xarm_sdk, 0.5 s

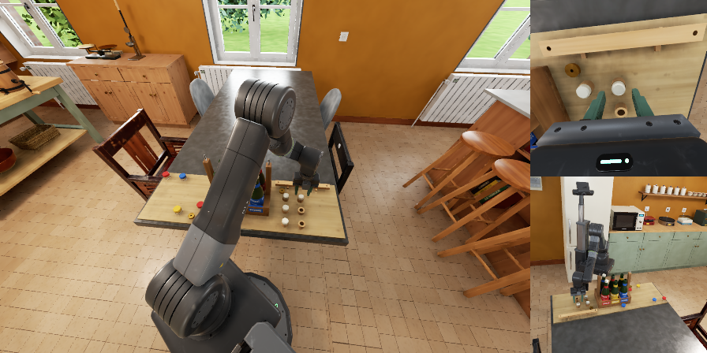R 83 -563 79, 0 0 -100, -82 -57 0, 48. Base. Head -49 48. Camera -119 -62 763, 44 -50 -74, -75 -66 0
arm.set_servo_cartesian([83.1, -563.4, 79.1, -179.9, 0.1, -55.0])
arm.set_gripper_position(369)
base.move(0.0, 0.0, 0.0)
head.move(-48.9, 48.0)

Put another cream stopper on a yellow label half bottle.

arm.set_servo_cartesian([84.8, -563.8, 50.4, -179.9, 0.0, -55.0])
base.move(-0.1, -0.1, 0.0)
head.move(-48.7, 48.0)
